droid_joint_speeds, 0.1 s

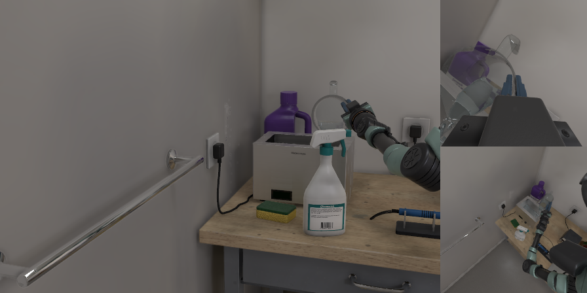R joints -16 32 92 99 -7 0 -54, 329 -516 276, 17 -98 12, -88 -9 48, 6. Torso joints 768. Camera 509 1127 549, 12 -96 -24, -99 -12 -2

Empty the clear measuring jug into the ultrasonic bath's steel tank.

[-0.18, -0.38, 0.00, -0.21, 0.16, 0.63, 0.20, 1.00, 0.000]
